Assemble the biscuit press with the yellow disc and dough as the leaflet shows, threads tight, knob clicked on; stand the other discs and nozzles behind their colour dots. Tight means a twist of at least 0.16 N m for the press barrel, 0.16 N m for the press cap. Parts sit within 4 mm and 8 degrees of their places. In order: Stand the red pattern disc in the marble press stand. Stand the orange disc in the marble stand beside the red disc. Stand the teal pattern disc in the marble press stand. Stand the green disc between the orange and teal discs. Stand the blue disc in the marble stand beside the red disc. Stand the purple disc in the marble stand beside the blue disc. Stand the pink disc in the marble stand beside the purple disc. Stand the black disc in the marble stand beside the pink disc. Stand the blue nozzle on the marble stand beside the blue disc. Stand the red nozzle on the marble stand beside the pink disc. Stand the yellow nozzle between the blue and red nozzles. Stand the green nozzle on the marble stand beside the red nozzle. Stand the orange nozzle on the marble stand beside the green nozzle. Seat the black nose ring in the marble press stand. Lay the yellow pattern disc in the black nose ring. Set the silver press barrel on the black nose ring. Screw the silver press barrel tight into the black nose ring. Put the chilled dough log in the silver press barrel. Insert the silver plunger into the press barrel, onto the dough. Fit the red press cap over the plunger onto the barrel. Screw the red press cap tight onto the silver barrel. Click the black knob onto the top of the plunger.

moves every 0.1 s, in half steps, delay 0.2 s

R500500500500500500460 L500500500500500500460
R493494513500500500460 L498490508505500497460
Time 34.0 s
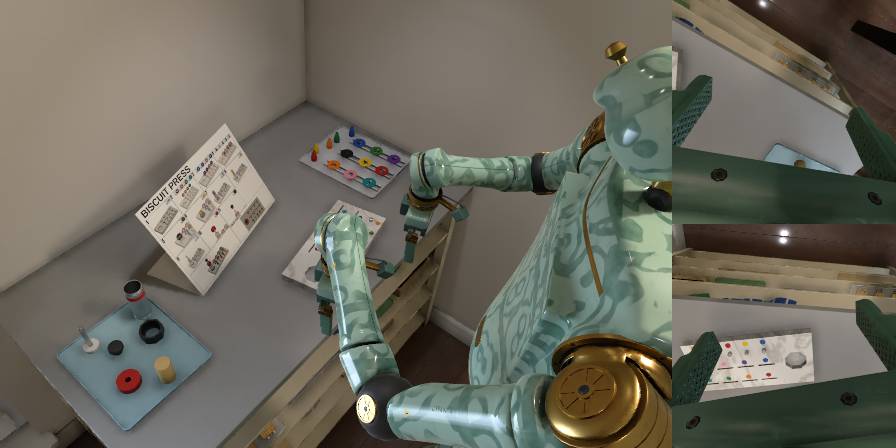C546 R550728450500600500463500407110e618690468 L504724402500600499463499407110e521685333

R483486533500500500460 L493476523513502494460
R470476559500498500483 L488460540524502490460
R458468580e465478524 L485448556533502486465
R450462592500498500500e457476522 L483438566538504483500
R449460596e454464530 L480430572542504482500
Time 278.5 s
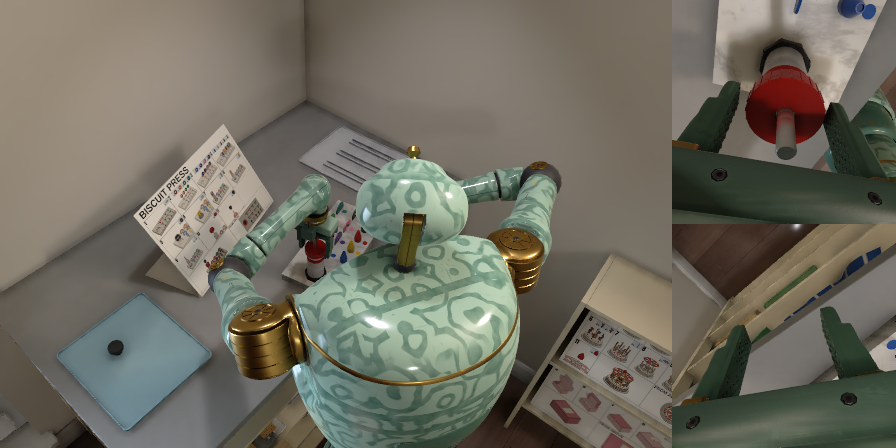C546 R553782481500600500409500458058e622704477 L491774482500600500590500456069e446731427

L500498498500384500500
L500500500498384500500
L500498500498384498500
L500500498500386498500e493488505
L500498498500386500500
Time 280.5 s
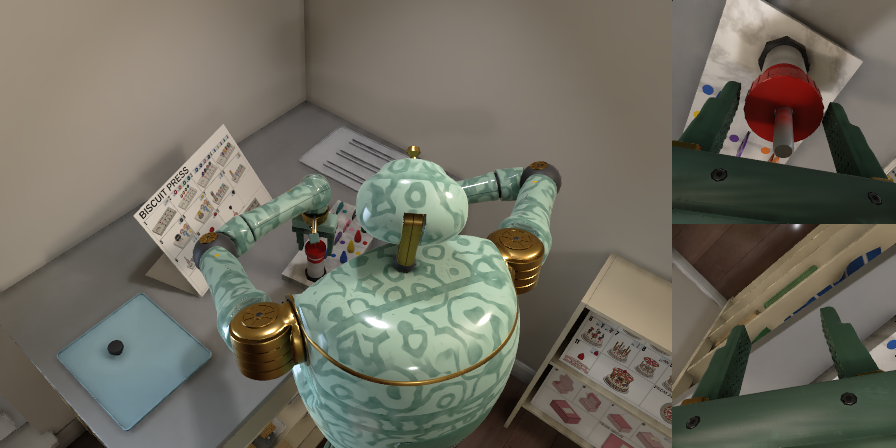C546 R553782481500600500409500458058e622704477 L491773482500600500403500523056e440717431

L502500498500594500500
L500500498500604500500
L500500498500604500500
L500500498500604500500
L500500498500604500500
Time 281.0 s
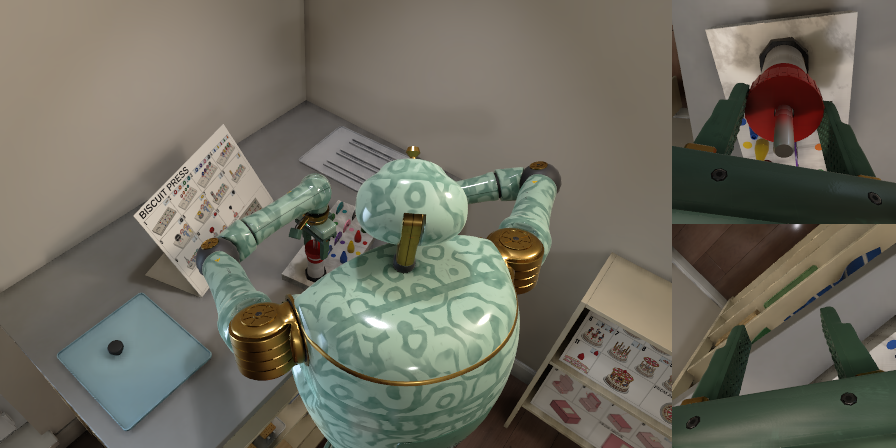C546 R553782481500600500409500458058e622704477 L491774482500600500432500573056e441721430

L500500498500606500500
L500500498500604500500e509520494
L500500498500602500500
L500500498500604500500
L500500500500604500500
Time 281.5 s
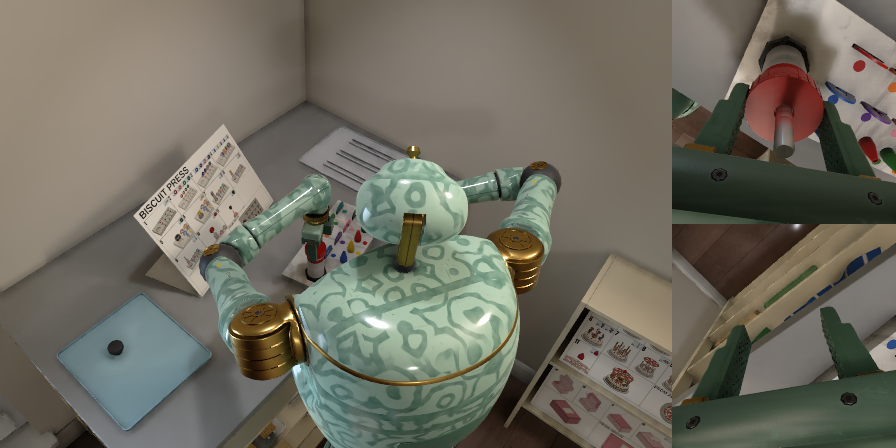C546 R553782481500600500409500459058e622704477 L491774482500600500521500598056e442725429

L500500500502604500500
L500500500502604500500e507518493
L498500500502604500500
L498498500502604500500
L500498500502606500500
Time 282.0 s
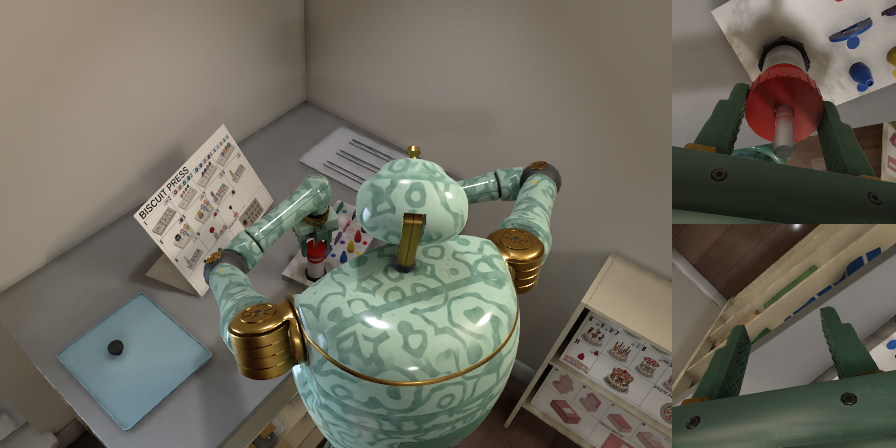C546 R553782481500600500409500458058e622704477 L491774482500600500592500540056e444729428

L500498500502604500500e511518494
L500498500502604500500
L500498500502602500500
L500498502502596500500
L500498500502562500500
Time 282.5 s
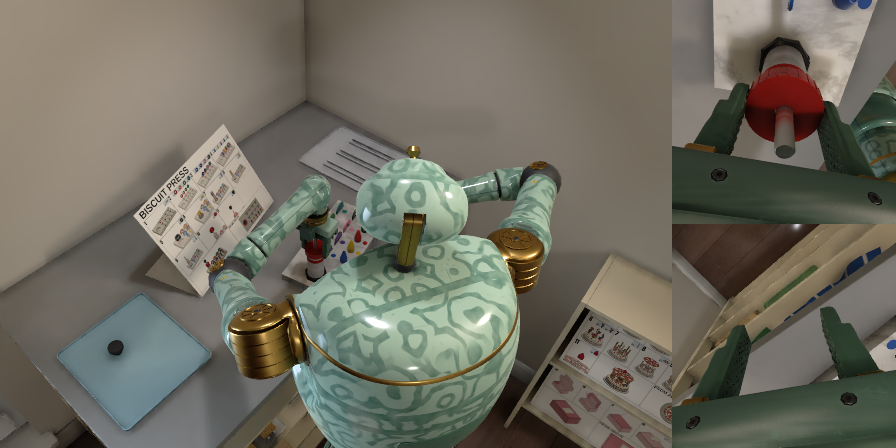C546 R553782481500600500409500458058e622704477 L491774482500600500580500440056e446733426

L500498500502524500500
hold
hold
hold
hold
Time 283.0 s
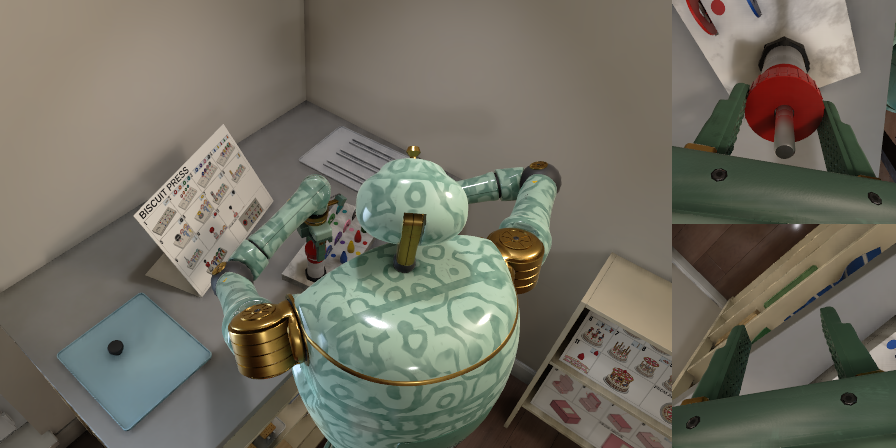C546 R553782481500600500409500458058e622704477 L491774482500600500545500411056e447734426

hold
L500496500
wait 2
L502496500500472500513
L502496502500442500500e500496502
L500498500500414500500
L500500498500396500500
L500500500500386500500
L500498500500384500500e493488505
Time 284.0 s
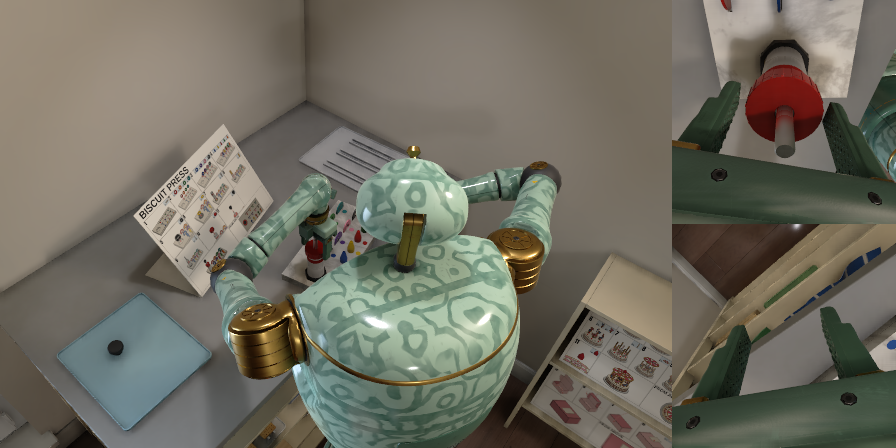C546 R553782481500600500409500458058e622704477 L491773482500600500581500441069e447733427

L500498498500386500500
L500498498500384500500
L500500500500386500500
L500500500500386500500
L500500498500384498500e493486503
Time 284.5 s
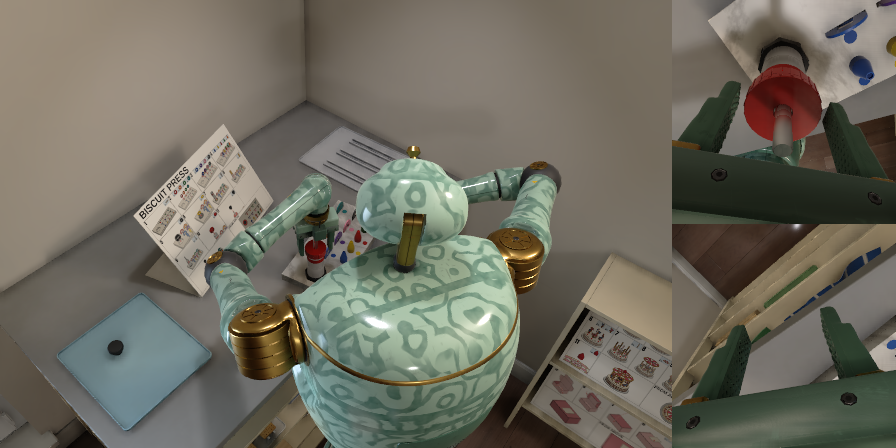C546 R553782481500600500409500458058e622704477 L491773482499600500595501531069e444729428

L500498498500384498500
L500498498498384500500
L500498500498384500500
L500498500500384500500e493488505
L500500498500384500500
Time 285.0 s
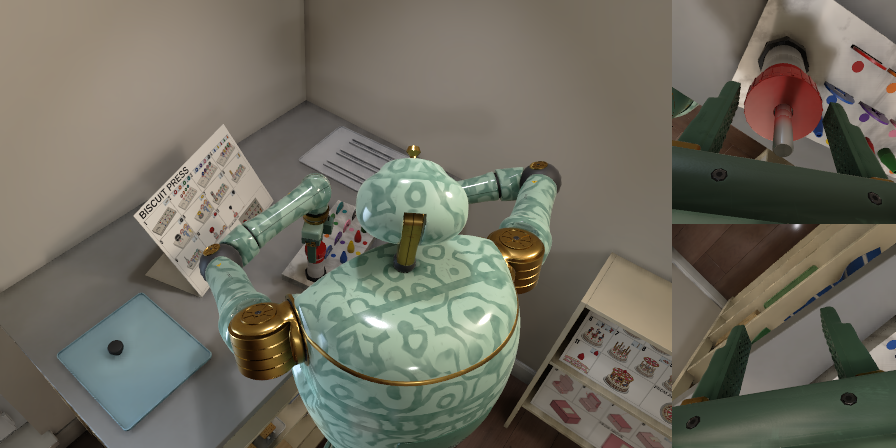C546 R553782481500600500409500458058e622704477 L491773482500600500509500600069e442724429

L500500498500386500500
L500498500500386500500
L500498500498386498500
L500498498498392498500
L500500498500430500500
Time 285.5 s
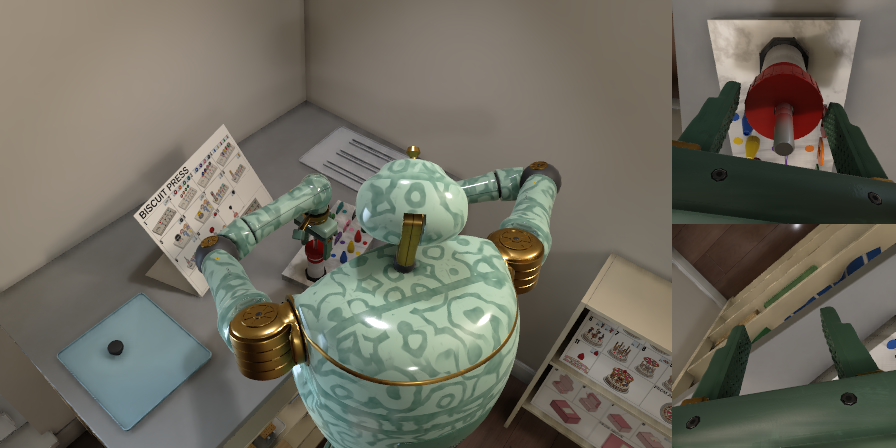C546 R553782481500600500409500459058e622704477 L491773482500600500418500557069e440719431

L500500498500474500500
hold
hold
L500498500500524500479e505510497
L500498500500550500500
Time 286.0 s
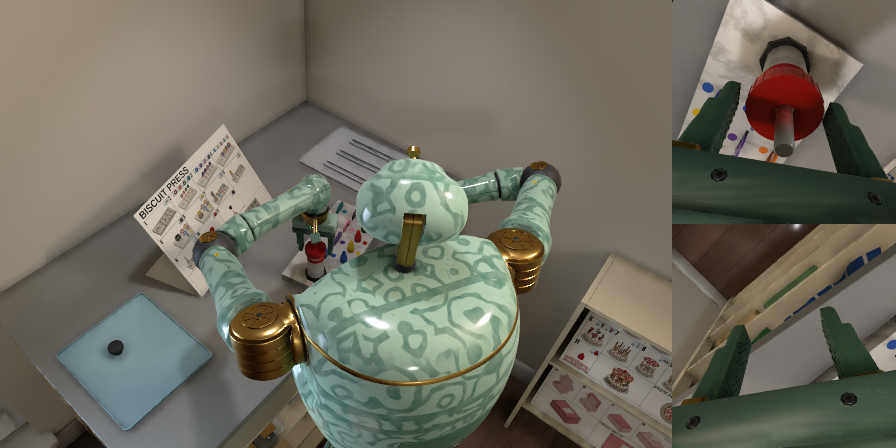C546 R553782481500600500409500458058e622704477 L491773482500600500402500519069e439717431

L500500498500578500500
L500500498502596500500
L500500498502602500500
L500500498500604500492
L500500498500604500500
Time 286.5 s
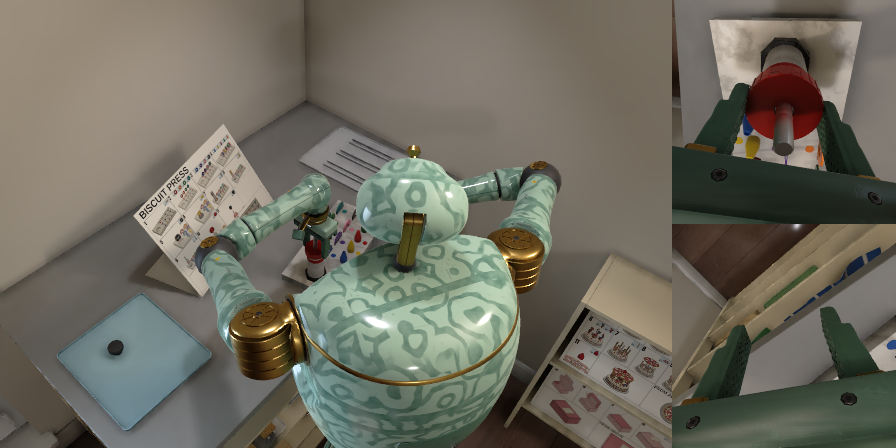C546 R553782481500600500409500458058e622704477 L491773482500600500430501572055e440720430

L500500498502606500500e507522495
L500500498502606500500
L500500498502606500500
L500500498502604500500
L500500498502604500500
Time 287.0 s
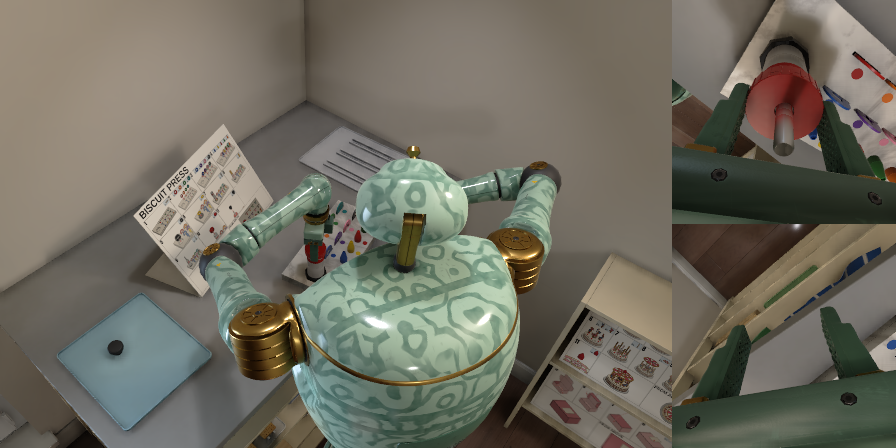C546 R553782481500600500409500458058e622704477 L491773482500600499519501598055e442724429

L500500500500606500500e508520491
L500500500500606500500
L500500498502606498500
L498500498502604498500
L498500500500604498500
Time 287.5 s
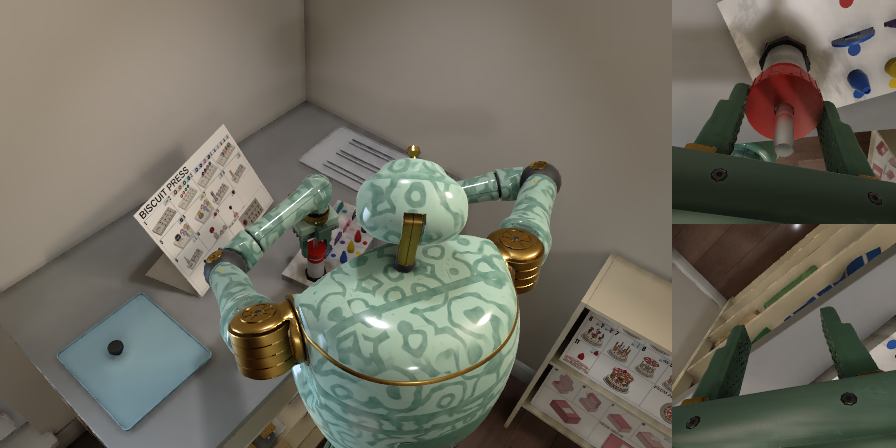C546 R553782481500600500409500458058e622704477 L491773482499600500591501541055e444728428

L500500500500606500500e510520492
L500500500502604500500
L500500500500604500500
L500498500500606500500
L500498500500598498500
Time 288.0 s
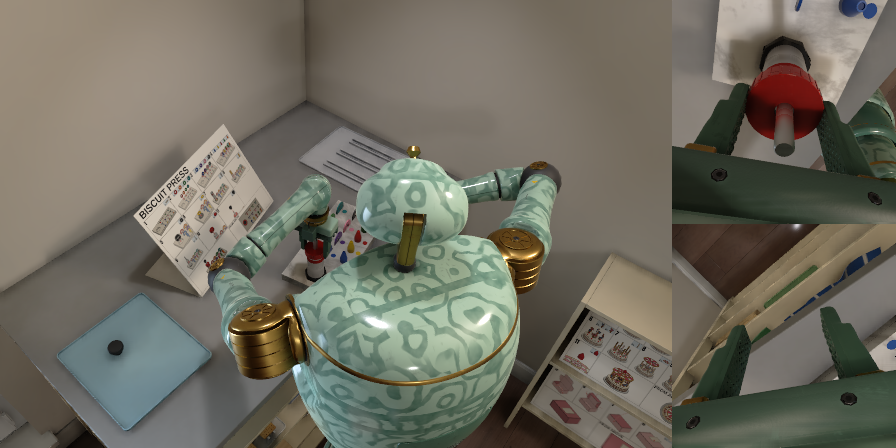C546 R553782481500600500409500458058e622704477 L491774482499600500586501449055e446732427

L500498500500562498500
L500498498500524500500
hold
hold
hold
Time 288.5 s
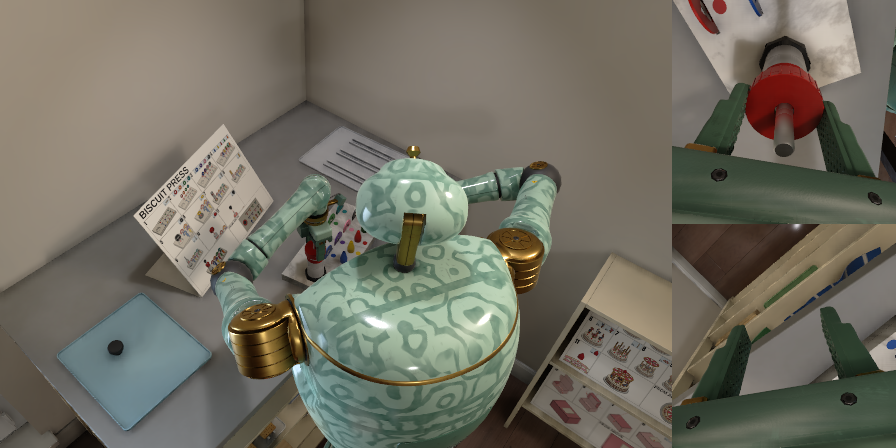C546 R553782481500600500409500458058e622704477 L491774482500600501545501411055e447734426

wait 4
L500498498500472498514e500504498
L500500498500442498500
L500500498498414500500
L500500500498394500500
L500500500500386498500e491488504
L500500498500384498500
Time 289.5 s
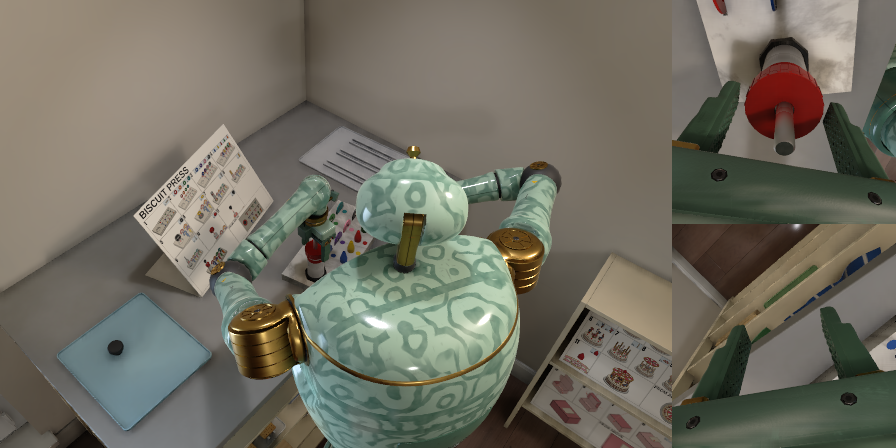C546 R553782481500600500409500458058e622704477 L491774482500600501575500433069e446733426

L500500498498384500500
L500500500498382500500
L500498500500384500500e493488503
L500498498500384500500
L500498498500382500500
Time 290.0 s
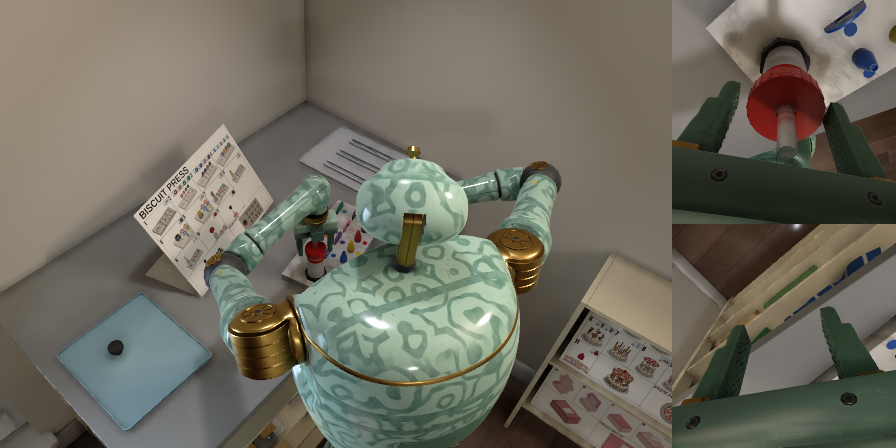C546 R553782481500600500409500458058e622704477 L491774482500600500594500533069e444729428

L500500498500384500500
L500500500500384500500
L500498500500384500500e495486505
L500498498500384498500
L500500498498382498500
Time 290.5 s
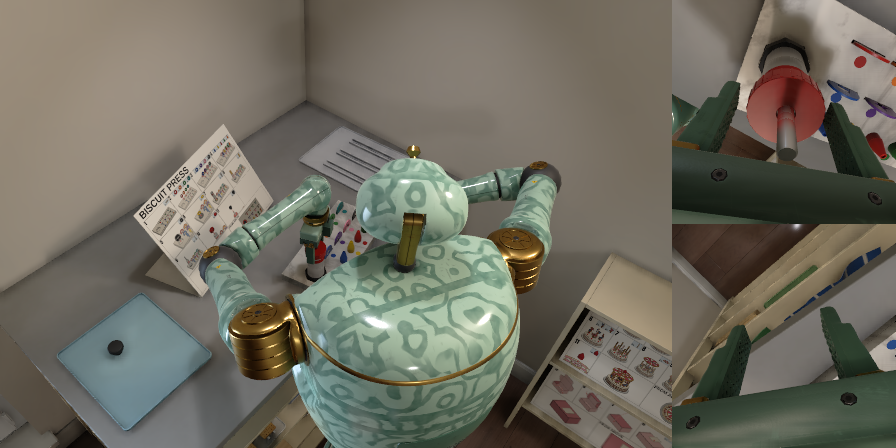C546 R553782481500600500409500458058e622704477 L491774482499600501517500599069e442725429

L500500498498382500500
L500498500500384500500
L500498498500384500500e495486503
L500498498500392500500
L500500498500432500500
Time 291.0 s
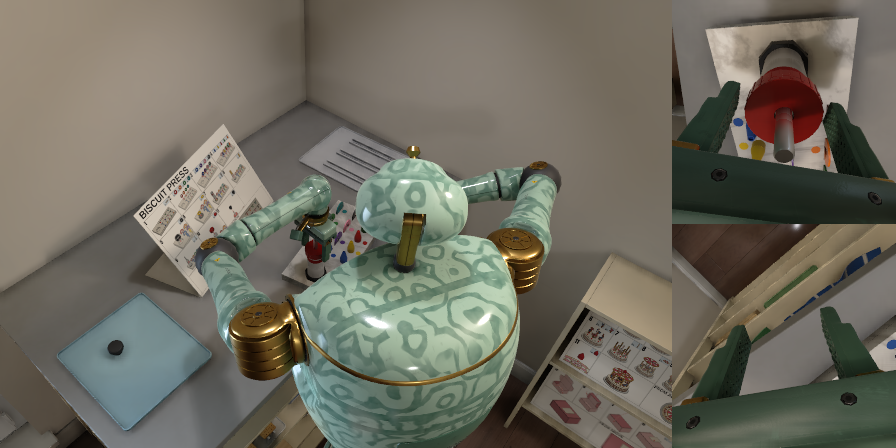C546 R553782481500600500409500458058e622704477 L491774482499600500422499563069e440720430

L500498500500474498500
hold
hold
L500500498500524500478
L502500498500552500500
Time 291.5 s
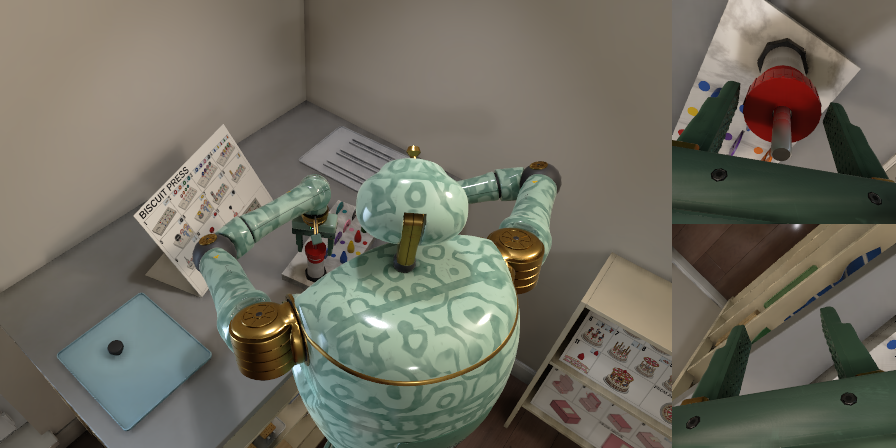C546 R553782481500600500409500458058e622704477 L491774482500600500401500515069e439718431

L502500500500578500500
L500500500500594500500
L500500500500604500500
L500500500500606500492
L500500500500608500500e507522493
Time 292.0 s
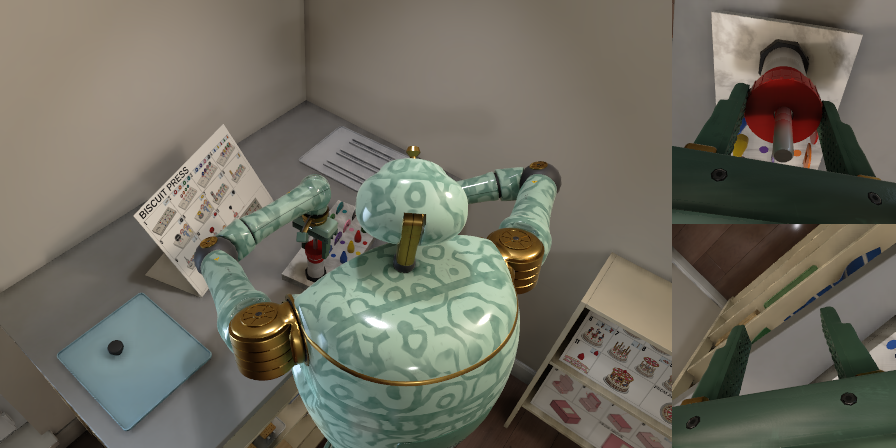C546 R553782481500600500409500458058e622704477 L491774482500600500416500554055e440720430

L500500500500606500500
L502500500500606500500
L502500500500606500500
L502500500500608500500
L502500500500606500500
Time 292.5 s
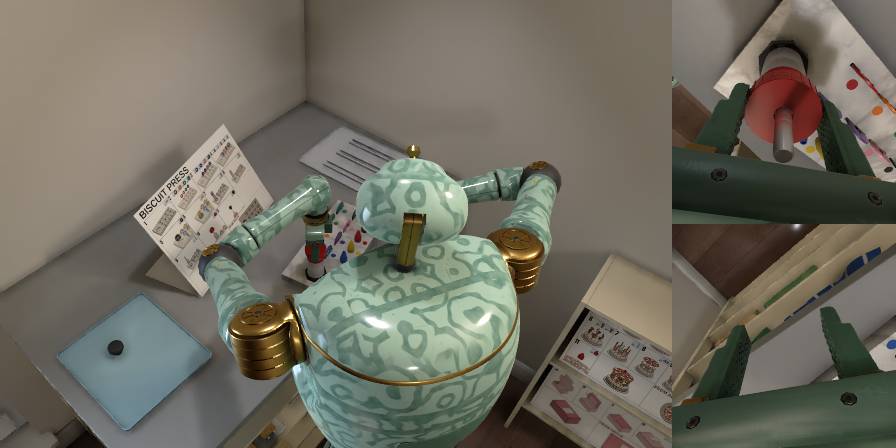C546 R553782481500600500409500458058e622704477 L491774482499600500497500600055e442724429

L502498500502606500500e509522494
L502498500502608500500
L502498500500608500500
L502498500500606498500
L502498498500606498500
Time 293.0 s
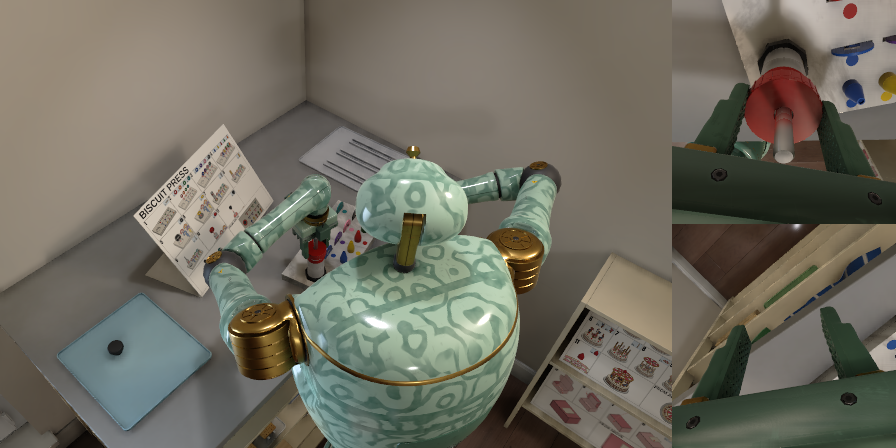C546 R553782481500600500409500458058e622704477 L491774482499600500581500559055e444729428

L502498498502606500500
L502498498502606500500e512518492
L502498498500606500500
L500498498500606500500
L500498498500600498500
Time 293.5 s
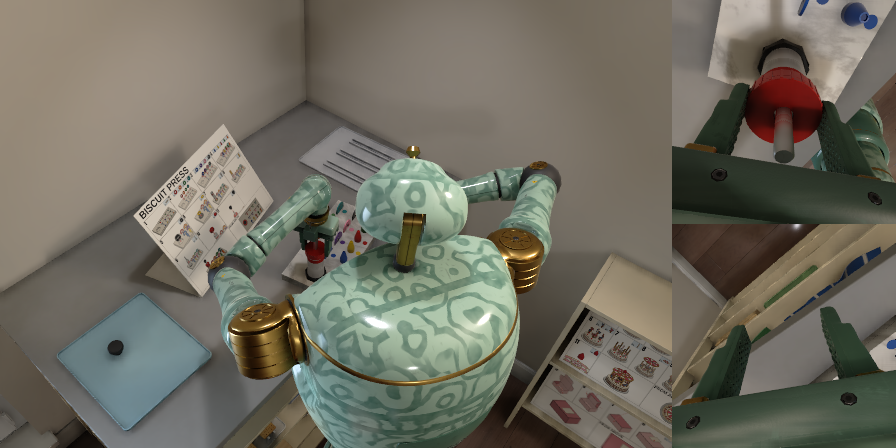C546 R553782481500600500409500459058e622704477 L491774482500600500590500457055e446732427

L500498498500564498500
hold
hold
hold
L500498500500472500514
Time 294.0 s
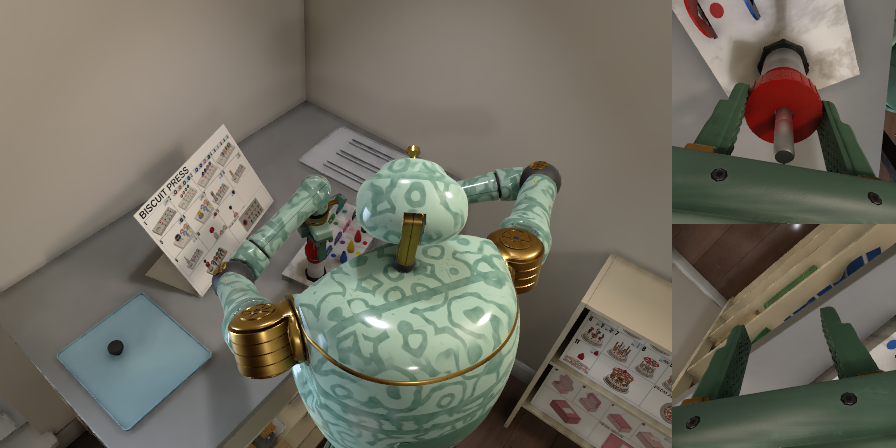C546 R553782481500600500409500458058e622704477 L491774482500600500544500410055e448734426

L500498500500442500500
L500498500500412500500e493494503
L498500498500392500500
L498500498500382500500
L498498500500380500500
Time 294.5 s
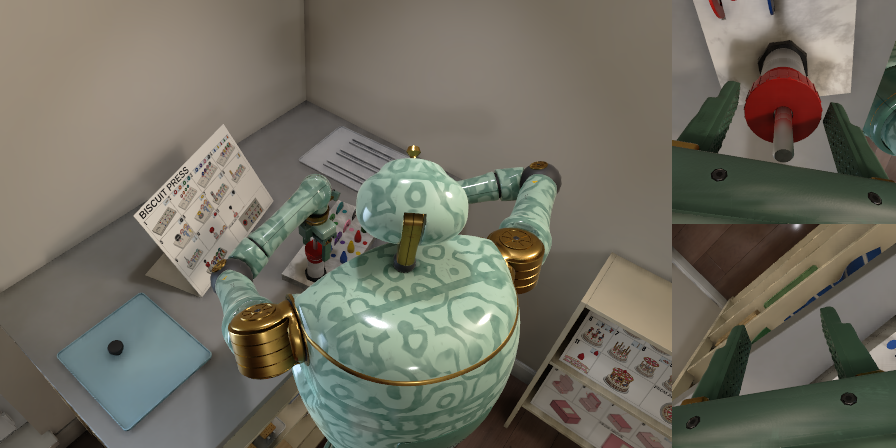C546 R553782481500600500409500458058e622704477 L491774482500600500574500433069e447733427

L500500498500380500500e495486505
L500500498500380500500
L500500498500380500500
L500498500498380500500
L500498500498382500500e495486505
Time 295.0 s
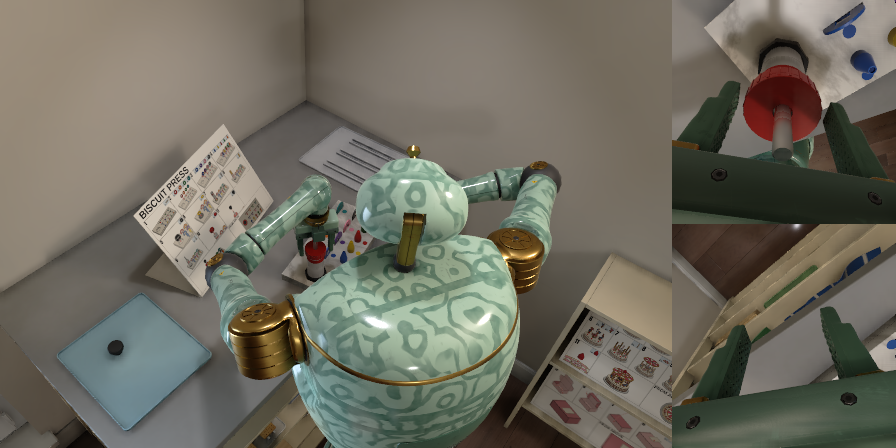C546 R553782481500600500409500459058e622704477 L491774482500600500597500524069e444729428

L500498498500380500500
L500500498500380500500
L500498500500380500500
L500498500500380498500
L500500498500380498500e493488503
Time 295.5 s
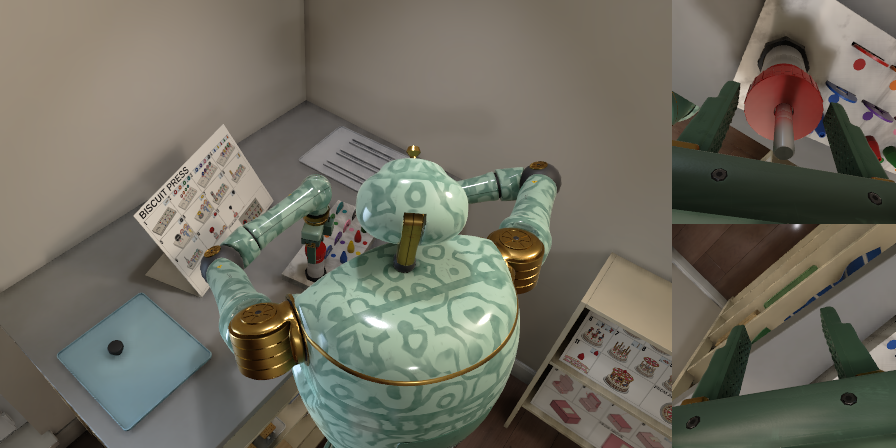C546 R553782481500600500409500458058e622704477 L491774482499600500523500597069e442725429

L500500498498382500500
L500500498498380500500
L500498500500378500500
L500498500500388500500
L500498498500430500500
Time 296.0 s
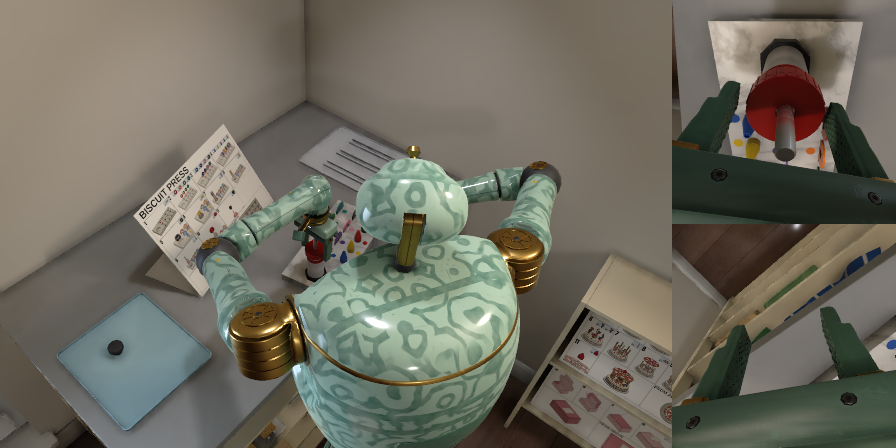C546 R553782481500600500409500458058e622704477 L491774482500600500424500565069e441720430

L500498498500474500500
hold
hold
L500500500500524498478
L498500500500550498500e503516496
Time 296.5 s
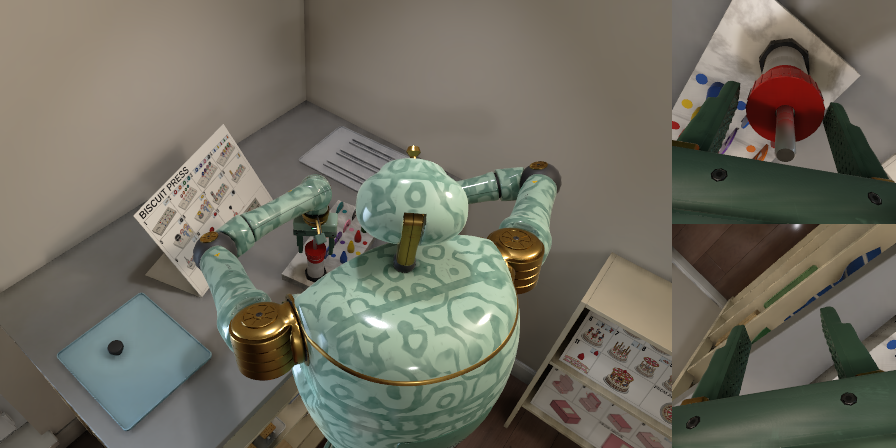C546 R553782481500600500409500458058e622704477 L491774482500600500400500506069e440717431

L498500498500576500500
L500500498500596502500
L500500500500606502500
L498500500500608500500
L498500500502608500500
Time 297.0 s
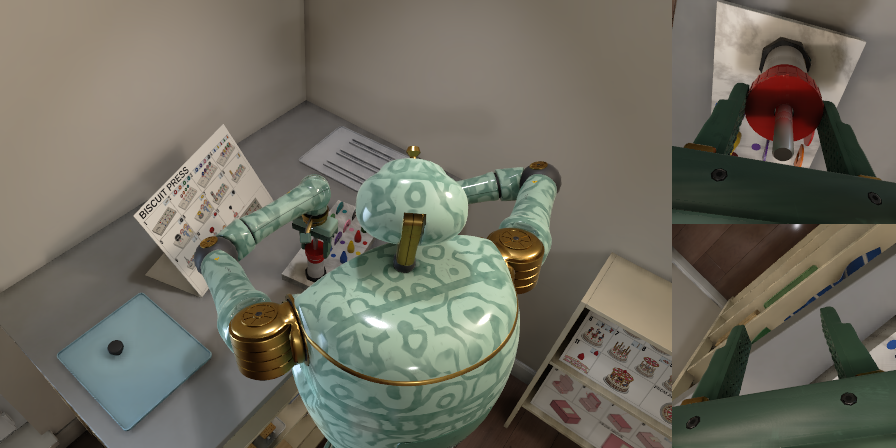C546 R553782481500600500409500458058e622704477 L491774482500600500416500554056e440720430

L500500500502608500500e507520493
L500500500502608500500
L500500500502608500500
L500500500502606500500
L500500500502606500500
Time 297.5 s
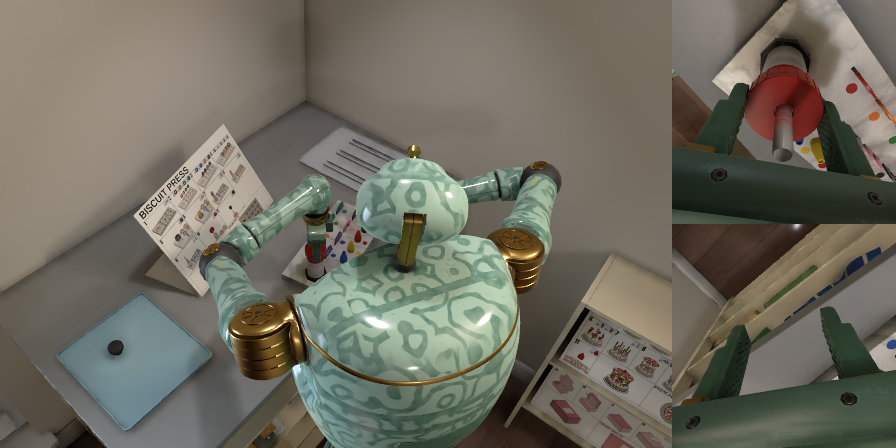C546 R553782481500600500409500459058e622704477 L491774482500600499489501599056e442724429

L500498500502608500500e507522493
L500498500502606498500
L500498502502608498500
L500498500502602498500
L500498500502580498500
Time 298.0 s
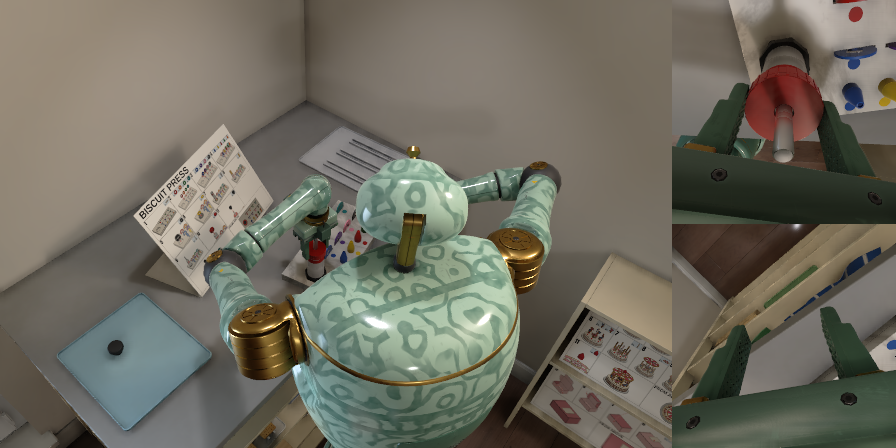C546 R553782481500600500409500458058e622704477 L491774482499600499576501564056e444728428

L500498500502554498500
L500498500502540498500
L502498500502536500500
L502498500502536500500
L500498500500536498500
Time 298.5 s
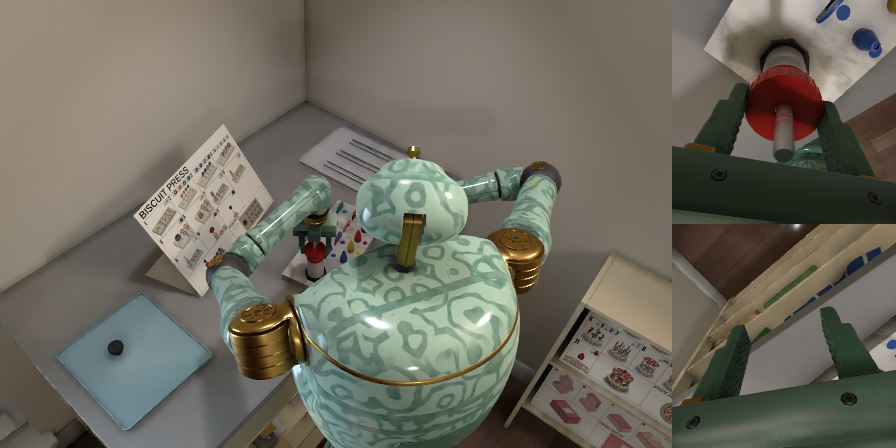C546 R553782481500600500409500459058e622704477 L491774482500600500600500494056e445731427

L500498500500536498500
L500498500500536500500
L502498500502536500500
L500498500502536500500e507510495
L500498500500536498500
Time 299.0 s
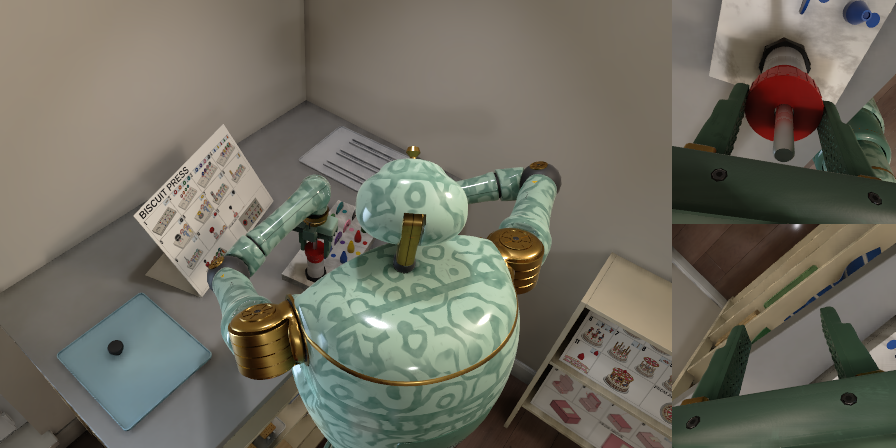C546 R553782481500600500409500458058e622704477 L491774482500600500593500462056e446731427

L500498500500538500500
L500498500502538500500
L500498500502536500500
L500498500500526500500
L500498500500518500500
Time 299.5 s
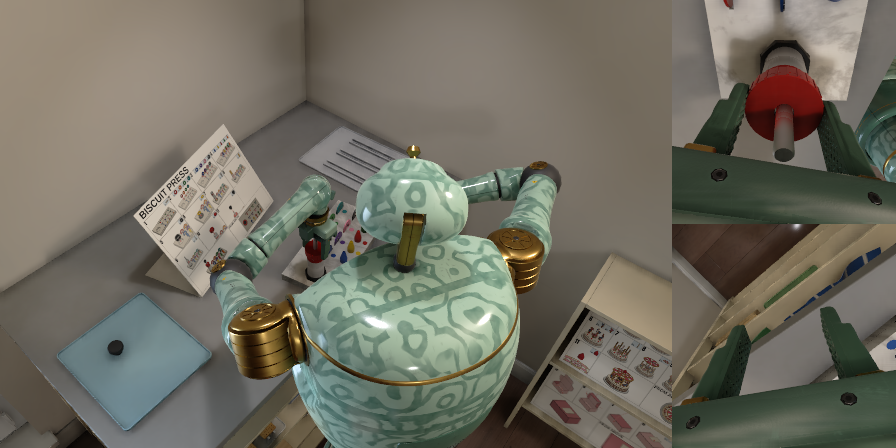C546 R553782481500600500409500458058e622704477 L491774482500600500577500436056e447733426

L500500500500498500500
hold
hold
hold
hold
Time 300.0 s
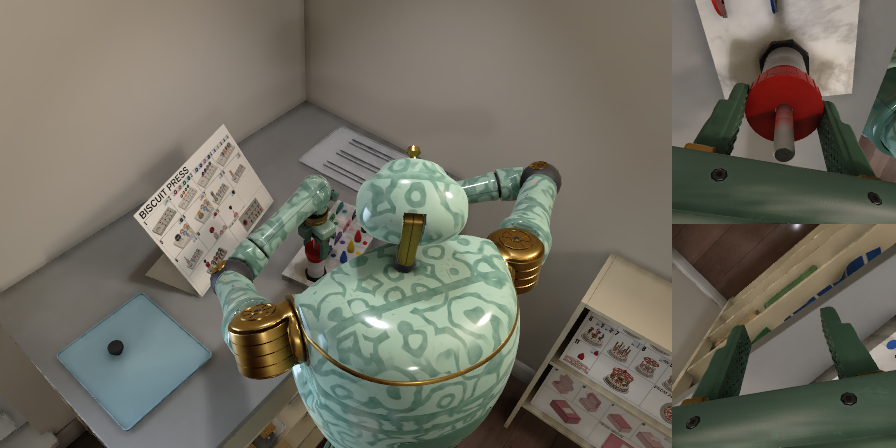C546 R553782481500600500409500458058e622704477 L491774482500600500568500427056e447733426

L500500498500500500513
hold
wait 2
L498496500
L494474497500498500500
L485450491500492500500
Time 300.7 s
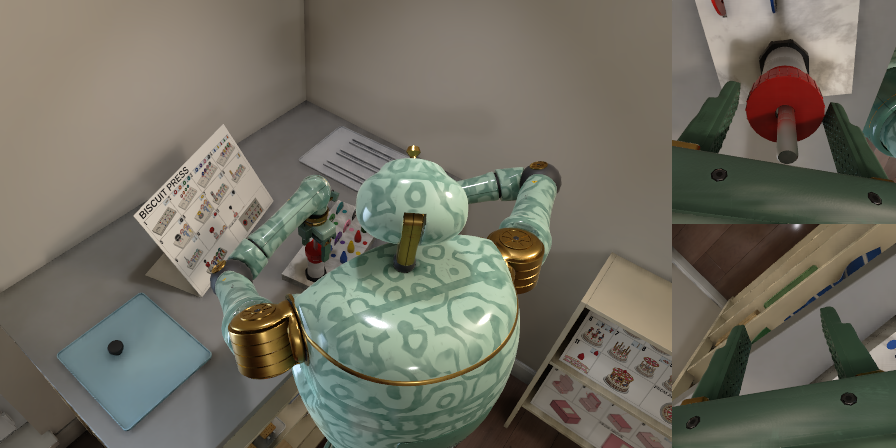C546 R553782481500600500409500458058e622704477 L491775482500600500568500427069e447733426

L450452474500478500500
L411468456500460500500
L386484445500450500500
L381492442498446500500e404488428
L381498442498446500500
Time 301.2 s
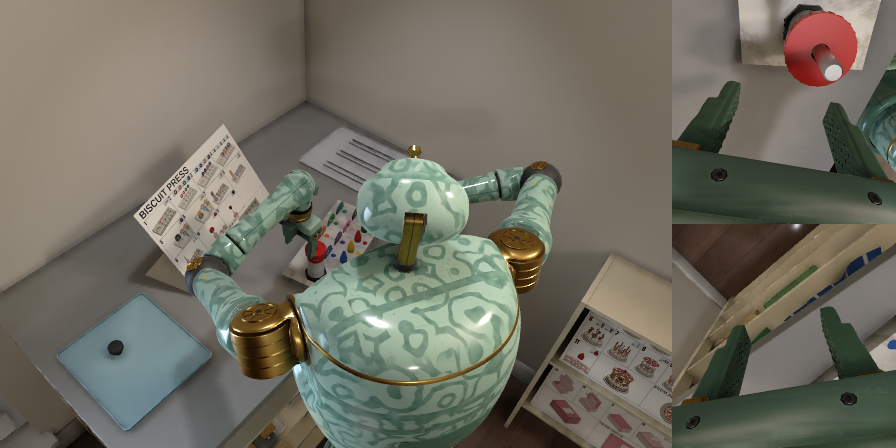C546 R553782481500600500409500458058e622704477 L481766477500600501579501439069e435727423

L383502443498446500500
L383508443498446500500
L383510443498448500500
L383514443498448500500
L385516443498448502500e459490408
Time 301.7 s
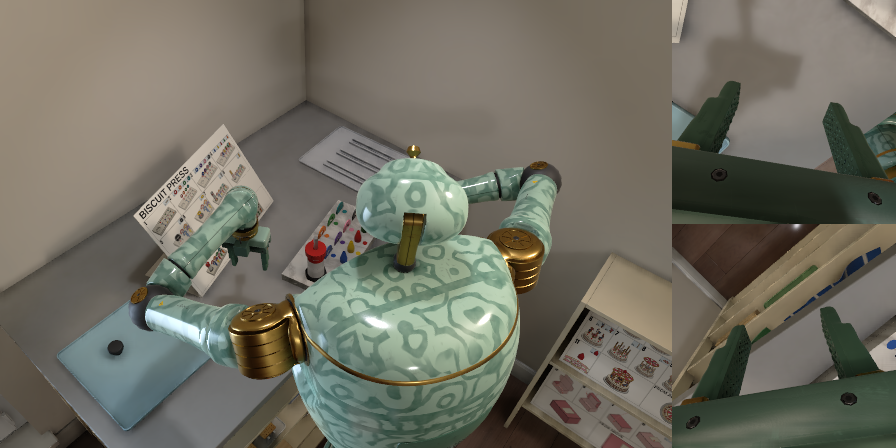C546 R553782481500600500409500458058e622704477 L447766461500600501599500488069e412724402

L384522445500448502500
L386528445500448500500
L386530445500448500500
L386534445500450502500
L388538446500450502500
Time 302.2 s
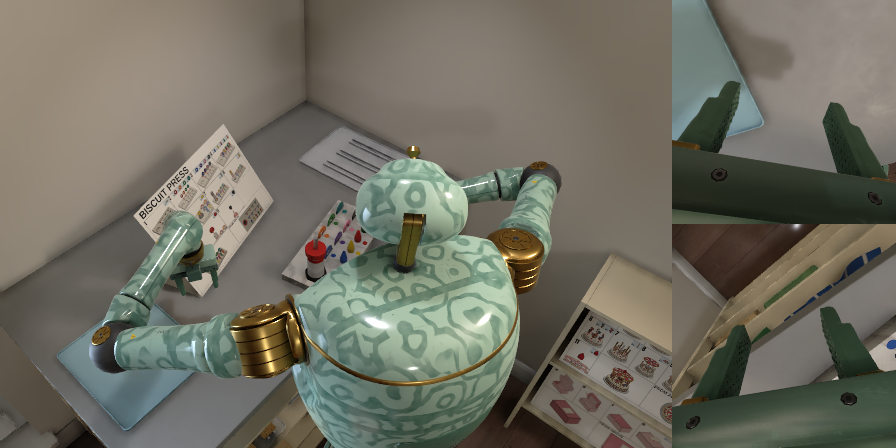C546 R553782481500600500409500458058e622704477 L416772446501600500594499535069e401721377

L390540446500450500500
L392544449500452500500
L392546449500452500500
L397548452500454502500
L403546455500456502500
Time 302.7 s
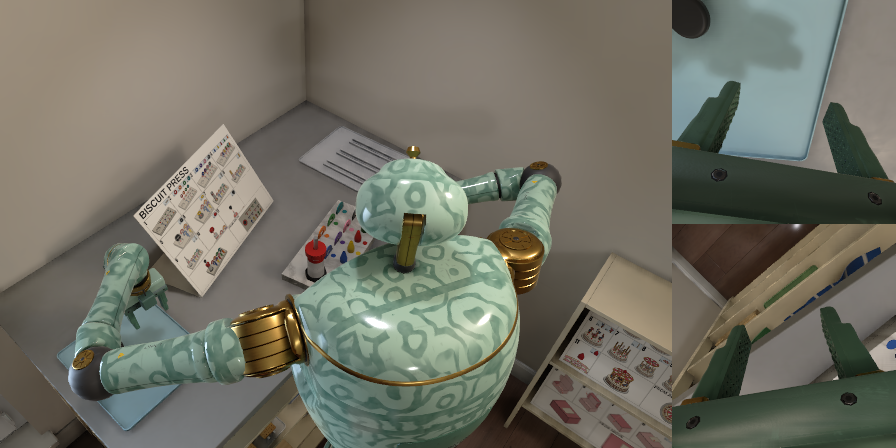C546 R553782481500600500409500459058e622704477 L387783432501600500569500573069e399716362

L424538463500464502500
L446528473500474502500
L470516486
L491506494500496500500
L500500500
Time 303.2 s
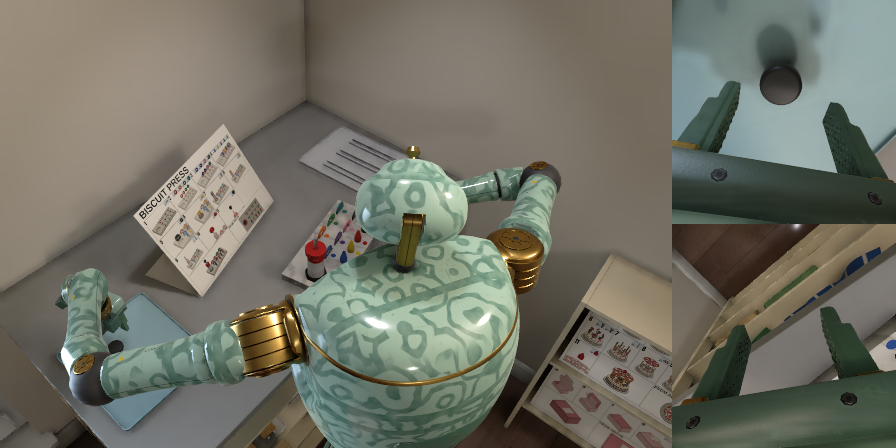C546 R553782481500600500409500458058e622704477 L367792422500600500543500590069e399718361

hold
hold
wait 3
L502500502
hold
hold
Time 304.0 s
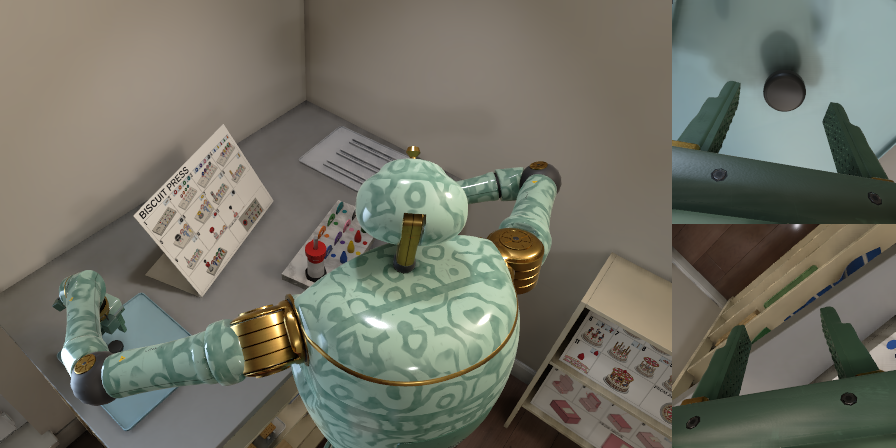C546 R553782481500600500409500458058e622704477 L366793422500600500541500591069e400718361

hold
L500516498502500502483
L503532496
L503538496
L500532498
